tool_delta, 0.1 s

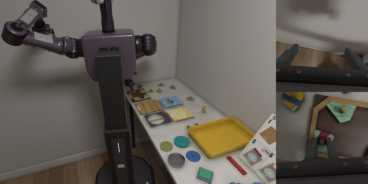R -83 818 1527, 29 94 19, 55 0 -84, 22. L -675 290 1343, -18 83 53, 90 -8 44, 110. Base. Camera 1668, -2 48 88, 100 4 0

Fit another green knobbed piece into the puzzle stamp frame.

R501500499500500500501 L500500500500500500500 B500500500
